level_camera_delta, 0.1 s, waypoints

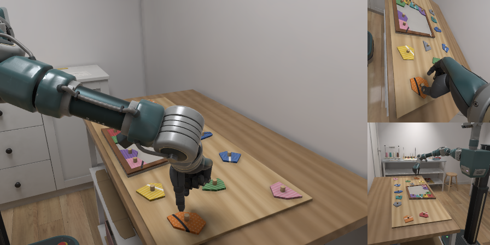R -3 390 532, -1 100 -1, 22 1 98, 22, tips 15 21 125, 15 73 126, 7 43 74, -10 40 66, -22 39 59. Base. Camera 460, 0 38 93, 100 1 0

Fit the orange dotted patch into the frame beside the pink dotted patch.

R504514494499501500501t500500500i500500500m500500500r500500500l500500500 B500500500
